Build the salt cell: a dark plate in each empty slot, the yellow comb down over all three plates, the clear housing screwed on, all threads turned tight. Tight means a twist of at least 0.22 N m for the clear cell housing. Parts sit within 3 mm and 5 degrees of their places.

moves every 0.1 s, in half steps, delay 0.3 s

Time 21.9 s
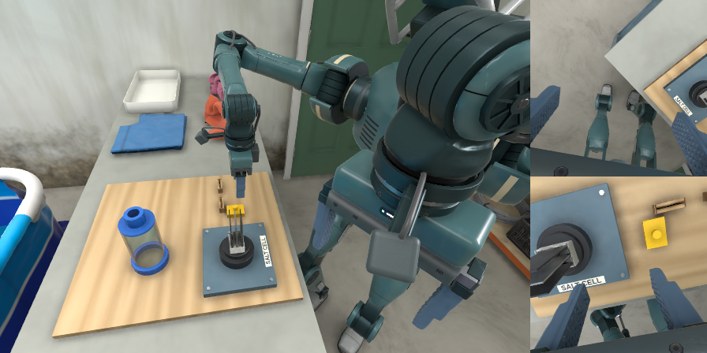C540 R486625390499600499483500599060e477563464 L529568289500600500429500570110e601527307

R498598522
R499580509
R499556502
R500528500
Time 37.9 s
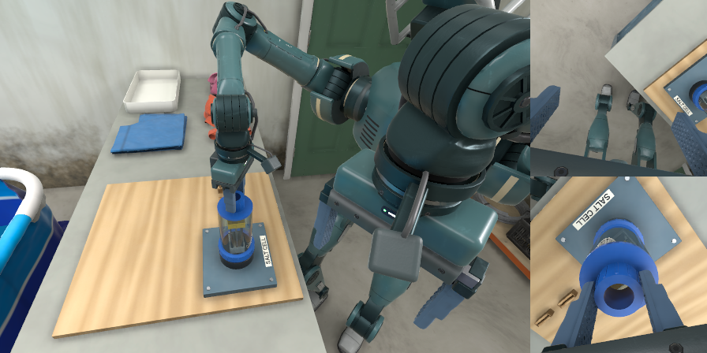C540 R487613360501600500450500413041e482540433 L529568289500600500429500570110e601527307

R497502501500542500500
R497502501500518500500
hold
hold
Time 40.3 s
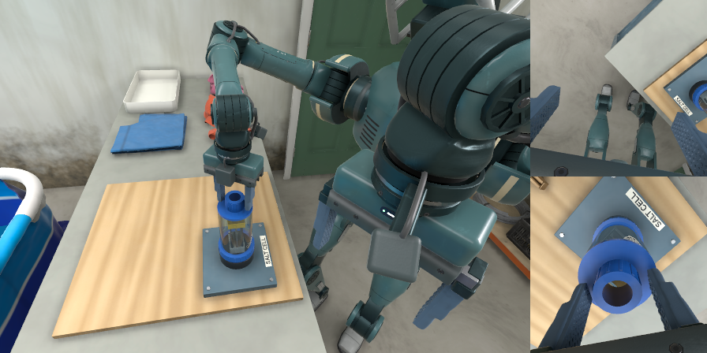C540 R486613360501600500599499483056e477551434 L529568289500600500429500570110e601527306

R501500498500386500500e496512500
R500500500500384500500
R500500500500386500500
R500502500502386501500e497510501
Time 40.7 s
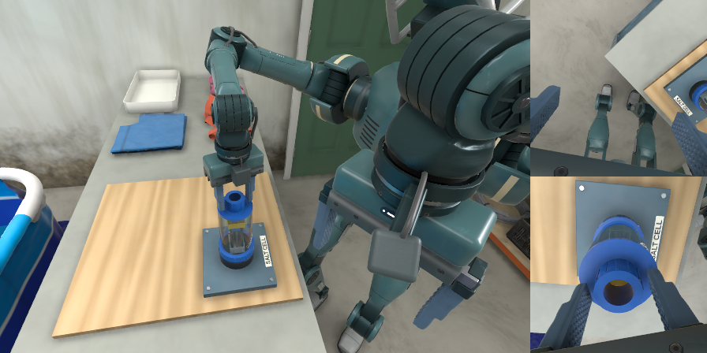C540 R486613360501600499576500565056e476554434 L529568289500600500429500570110e601527306

R500500500499386502500
R500500500500384500500
R500500500502386501500
R500500500499386502500e498506499
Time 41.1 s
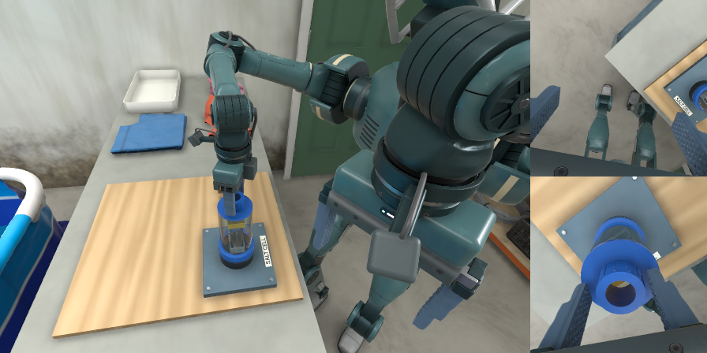C540 R486613360500600499499501600056e475556434 L529568289500600500429500570110e601527306

R500500500500392500500
R500500500500422500500
R500500500500458500460
R500500500500484500460
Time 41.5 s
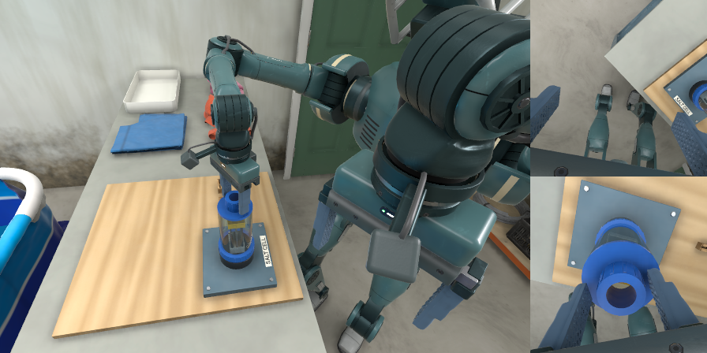C540 R486613360501600499424501565056e474559434 L529568289500600500429500570110e601527306

R500500500500496500460
R500500500500500500460
R503500499500500500490
R503500499500500500490
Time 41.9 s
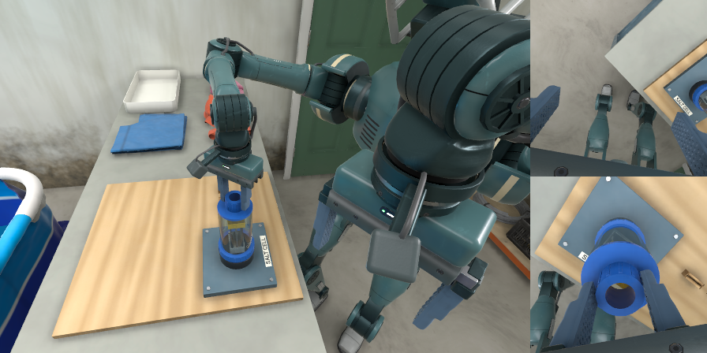C540 R486613360501600499413501549041e474560434 L529568289500600500429500570110e601527306

R503500499500508500490
R503500499500546500500
R503500499500586500500e503490499
R504500498500606500500
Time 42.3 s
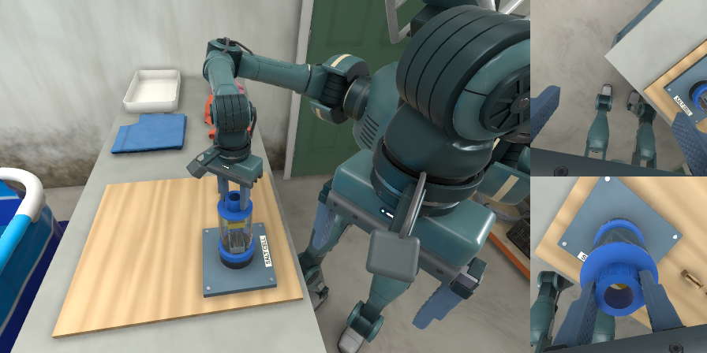C540 R486613360501600499414501551040e474560434 L529568289500600500429500570110e601527306

R504500498500608500500
R504500498500610500500e503486502
R504500498498608499500
R504500498498610499500
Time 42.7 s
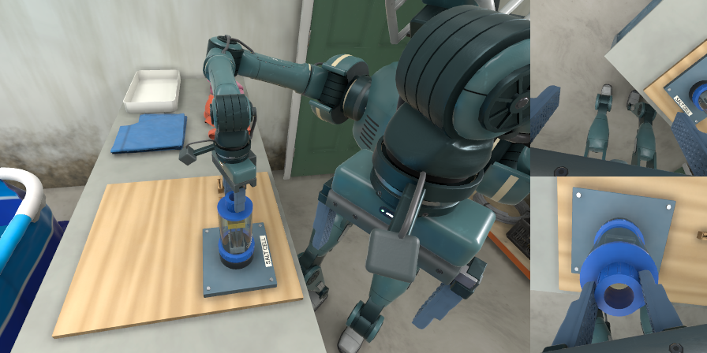C540 R486613360500600500469500595040e474558434 L529568290500600500429500570110e601527306

R505500496498610499500e504484500
R503500495498610499500
R503500495498610499500
R503500495498610499500e504486500
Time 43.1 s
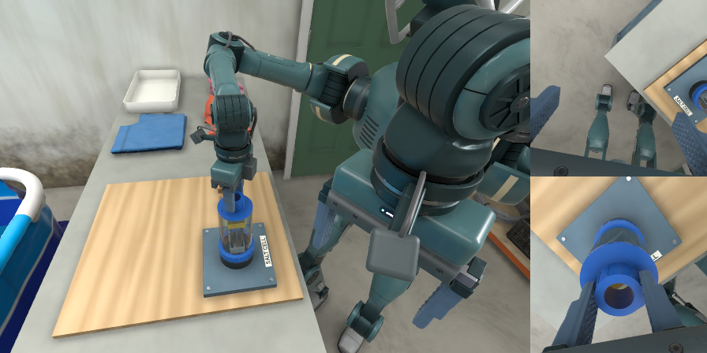C540 R486613360500600500549500587040e475555434 L529568290500600500429500570110e601527306

R503500495498608499500
R502500494498608499500
R502500494498610499500e506484499
R502500494498610499500
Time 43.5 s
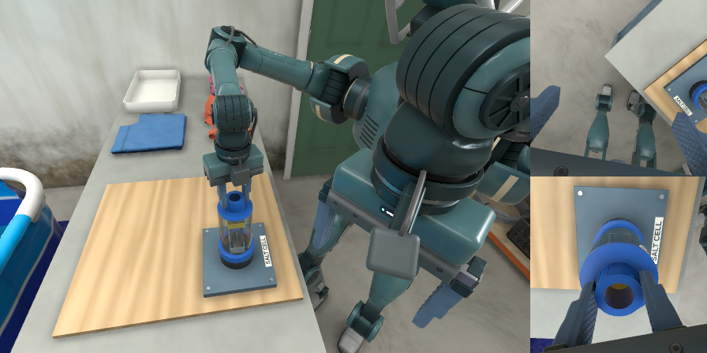C540 R486613361500600500597500524040e476552434 L529568290500600500429500570110e601527306

R500500493498610499500
R500500493497610501500
R499500494497610501500e508480503
R499500494497612501500
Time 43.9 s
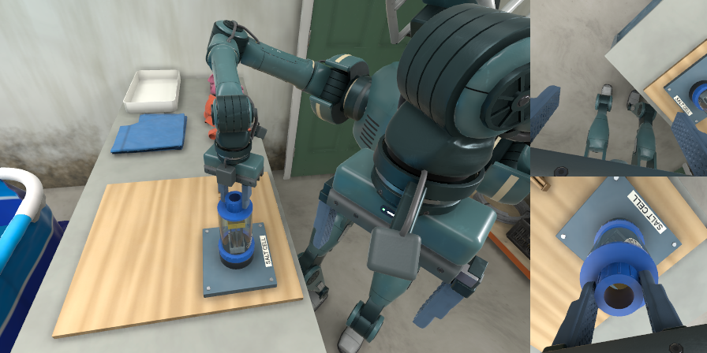C540 R486613360501600501584500445040e477549433 L529568290500600500429500570110e601527306

R499500494497610501500
R498500496497610501500
R498500496497612501500e511478498
R498500496497612501500
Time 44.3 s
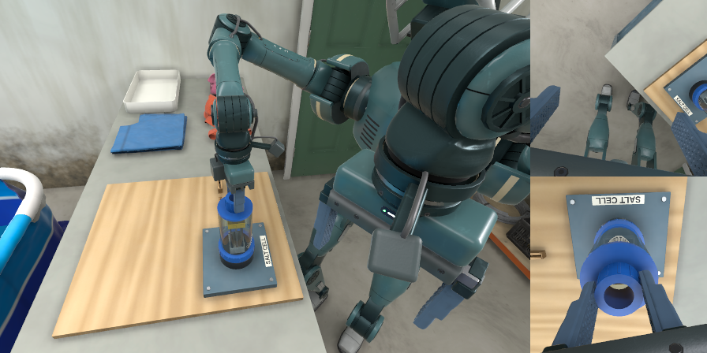C540 R487613360501600500517500401040e479546433 L529568289500600500429500570110e601527306

R498500496499610502500
R497500498499608502500
R498500499499604502500e514476497
R498500499499574502500
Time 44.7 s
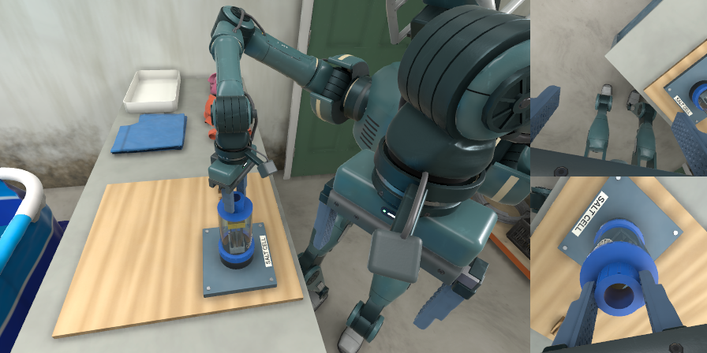C540 R487613360501600500439501421040e481541432 L529568289500600500429500570110e601527306

R498500499499540502500
R498500499499518502500
hold
hold
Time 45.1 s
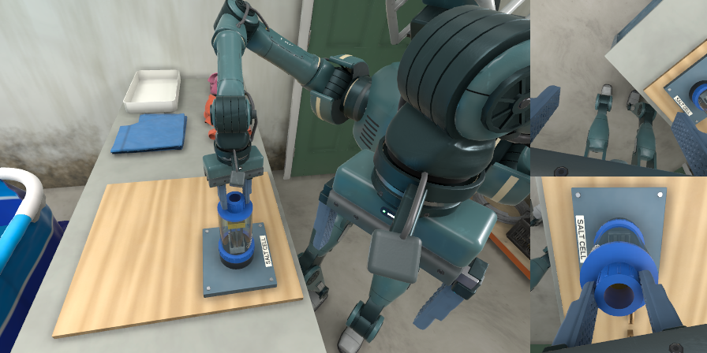C540 R487613360501600500406501466040e483538432 L529568289500600500429500570110e601527307

R498500499499500502516
hold
R500500500
hold
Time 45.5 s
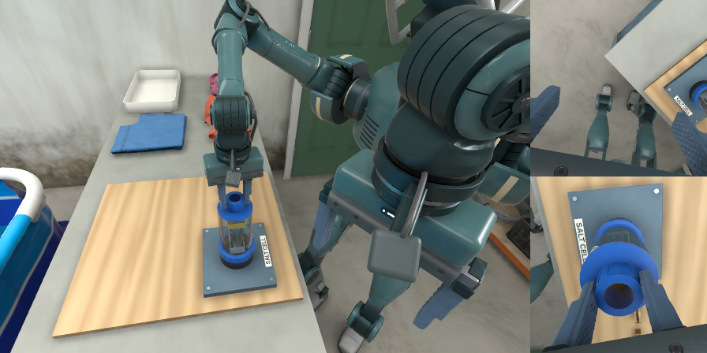C540 R486613360501600500405501469045e483538432 L529568289500600500429500570110e601527307

R500500500500492500500
R500500500500454500500
R502498501500416500500
R502498501500400500500
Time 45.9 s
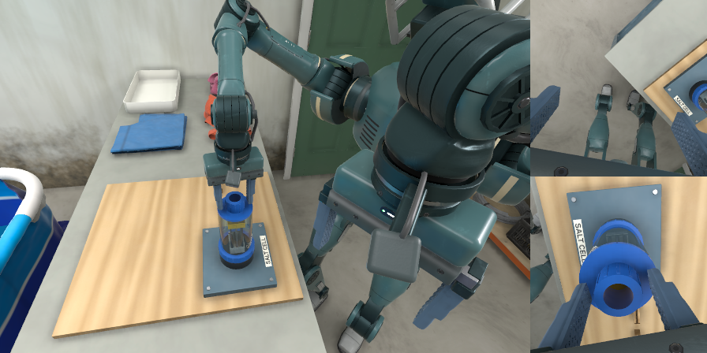C540 R486613360500600499406500467056e483538432 L529568289500600500429500570110e601527307

R500500500500396500500
R500500500500396500500e492514502
R500500500499396502500
R500500500499394502500
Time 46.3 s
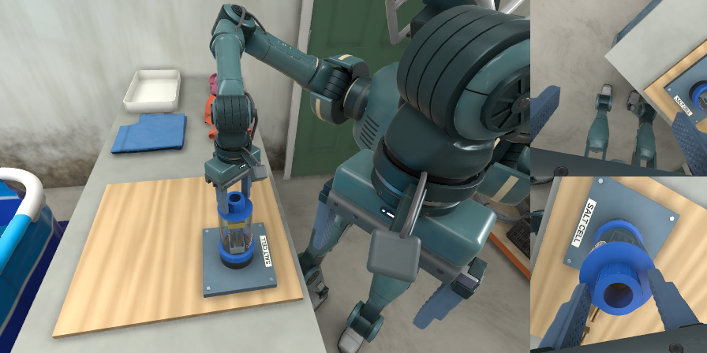C540 R486613360501600499450500413056e480543433 L529568289500600500429500570110e601527307

R500502500502396501500
R500500500502396501500
R500500500500402500500e496510502
R500500500500428500500
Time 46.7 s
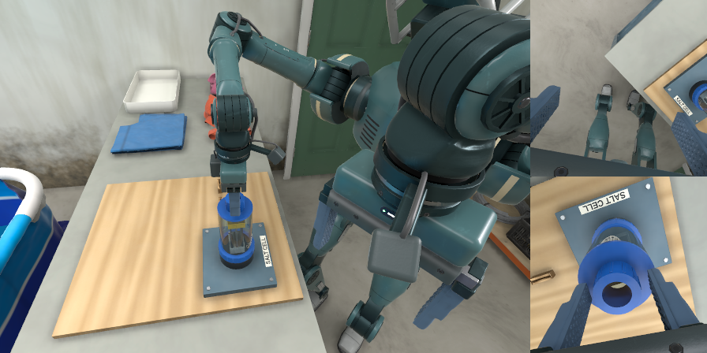C540 R486613360501600500527499404056e478546433 L529568289500600500429500570110e601527306

R500500500499460502460
R500500500500482500460
R500500500500496500460
R500500500500500500460
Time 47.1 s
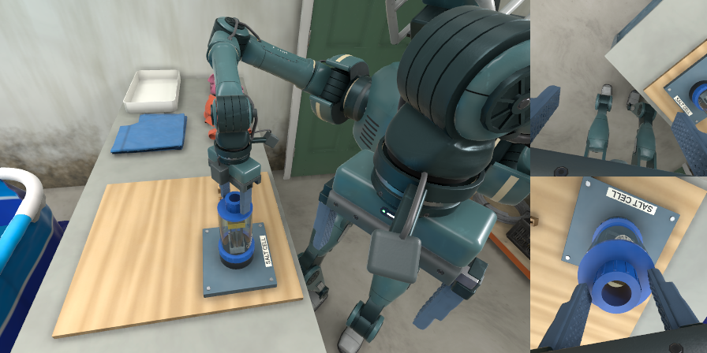C540 R486613360500600500573500432052e478548434 L529568289500600500429500570110e601527306

R502500497498500499490
R502500497498500499490
R502500497498508499490
R502500497498546499500
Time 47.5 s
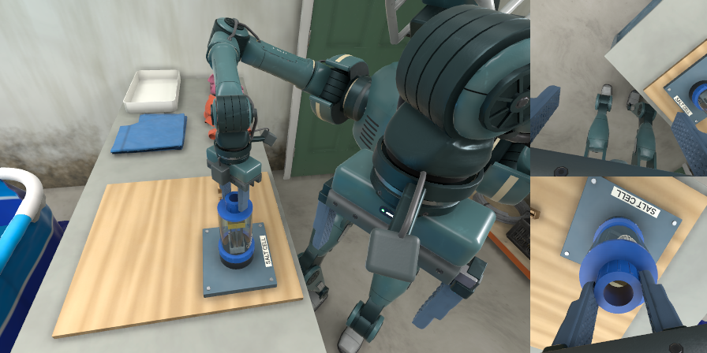C540 R486613360500600500575500434040e478548434 L529568289500600500429500570110e601527307

R502500497498588499500
R502500497498608499500
R502500497498610499500e508480498
R502500497498610499500
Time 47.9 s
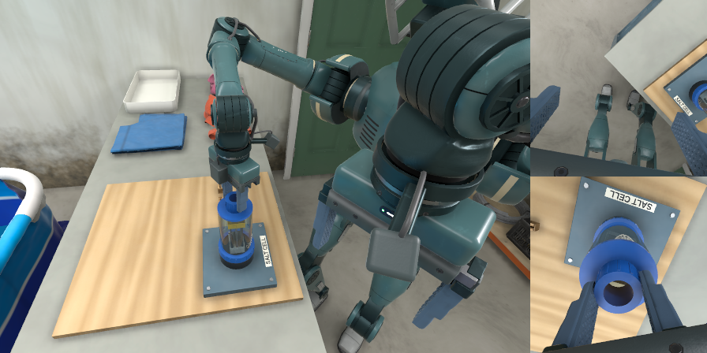C540 R486613360500600500549500413040e478547433 L529568290500600500429500570110e601527307

R502500497498604499500
R502500497498578499500
R502500497498552499500
R502500497498538499500e506490499
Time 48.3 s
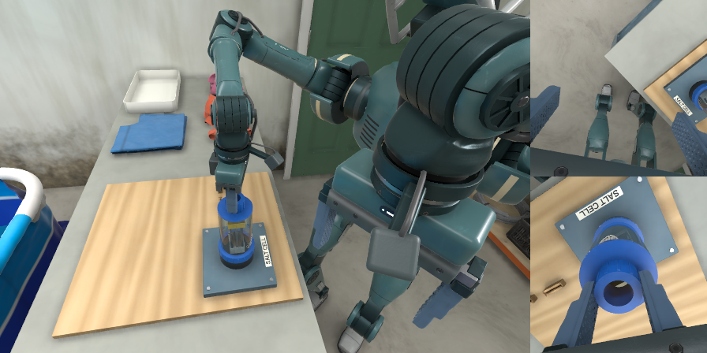C540 R486613360500600500472500404040e480544433 L529568290500600500429500570110e601527306

R502500497498534499500
R502500497497534501500
R502500497497534501500
R500500496498524499500
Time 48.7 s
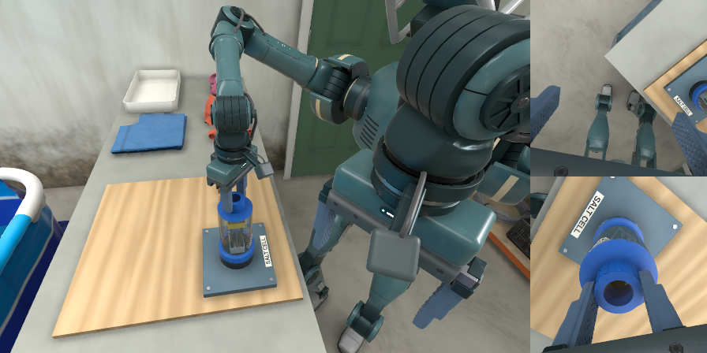C540 R486613360501600500444500417040e481542433 L529568289500600500429500570110e601527306

R499500497498514499500
R499500497
hold
R499500497499506502515
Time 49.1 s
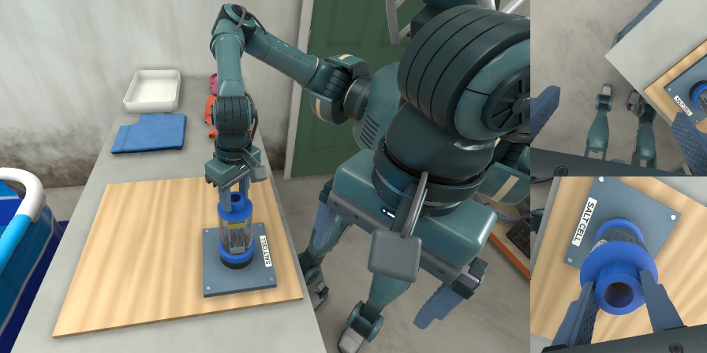C540 R487613360501600500434500425041e481541433 L529568289500600500429500570110e601527306

hold
hold
hold
R499496502500502500519
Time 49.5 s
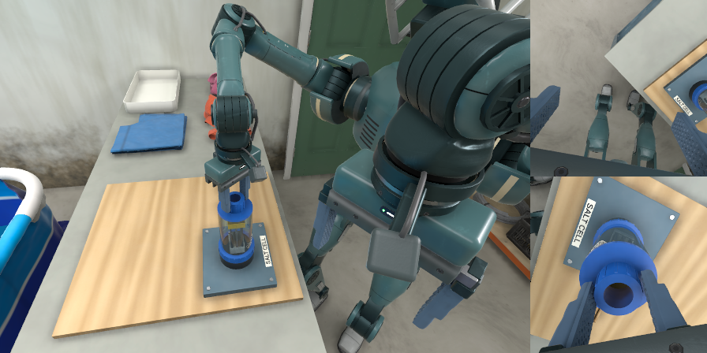C540 R487613359500600499432500426053e481541432 L529568289500600500429500570110e601527306

R499476502
R500452500
R501430506
R500420514
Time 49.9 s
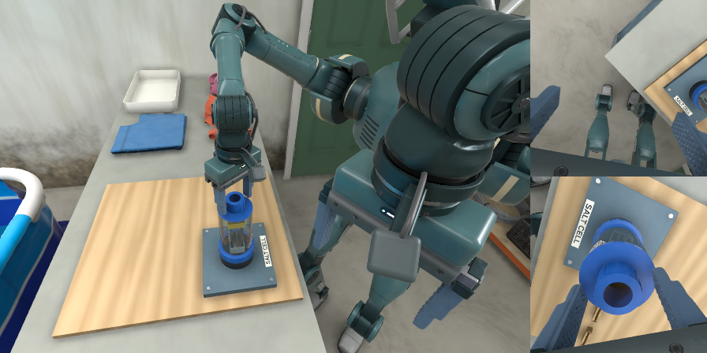C540 R486611360500600500431500427074e481540433 L529568289500600500429500570110e601527306

R498430537
R497452553e509486556
R498470551
R500482538
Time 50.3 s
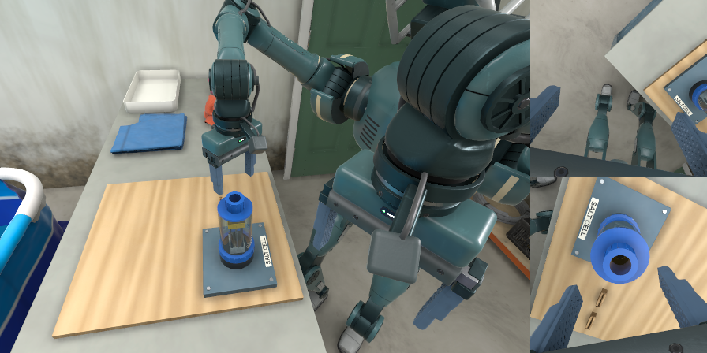C540 R486595364500600499431500427075e484536439 L529568289500600500429500570110e601527306

R499492521
hold
hold
hold
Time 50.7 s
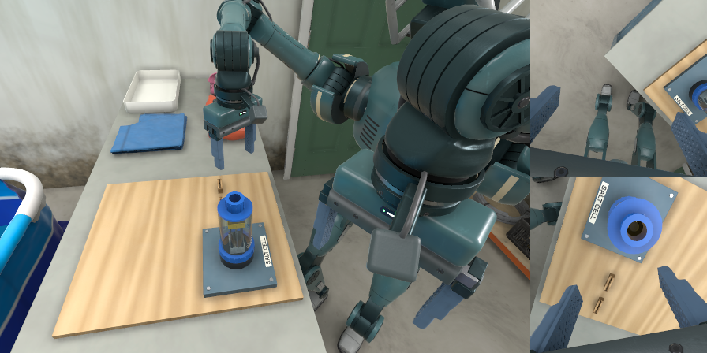C540 R486591372500600499431499427075e485535447 L529568289500600500429500570110e601527306

hold
hold
hold
hold
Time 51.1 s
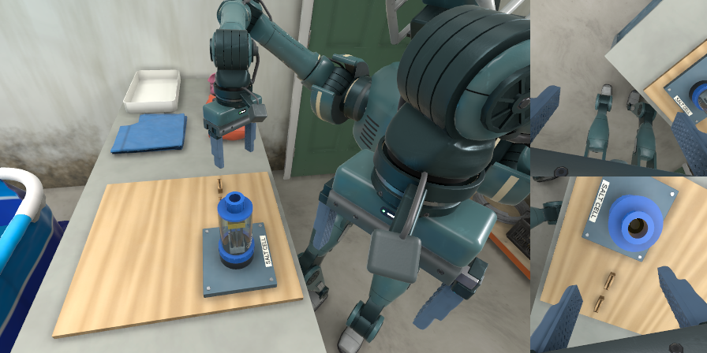C540 R486591372500600499431500427075e485535447 L529568289500600500429500570110e601527306

hold
hold
hold
hold
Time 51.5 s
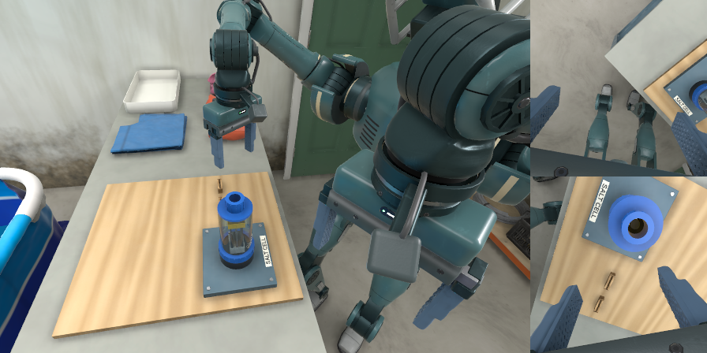C540 R486591372500600499431500427075e485535447 L529568289500600500429500570110e601527307

hold
hold
hold
hold
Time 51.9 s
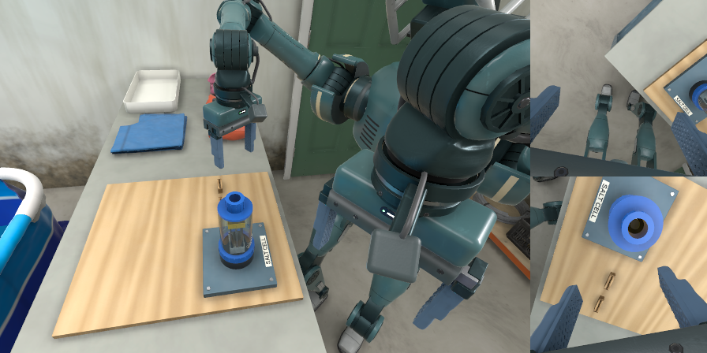C540 R486591372500600499431500427075e485535447 L529568289500600500429500570110e601527307

hold
hold
hold
hold
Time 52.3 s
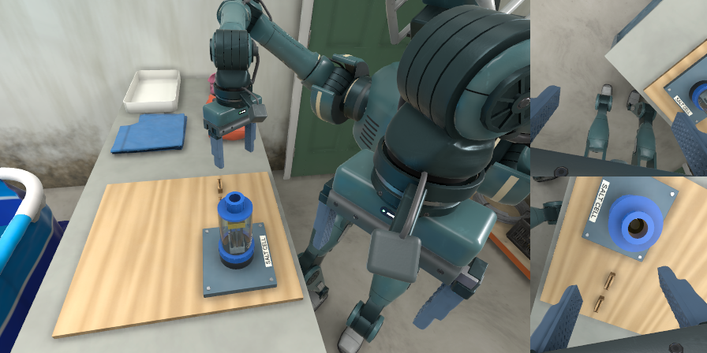C540 R486591372500600499431500427075e485535447 L529568289500600500429500570110e601527306

done
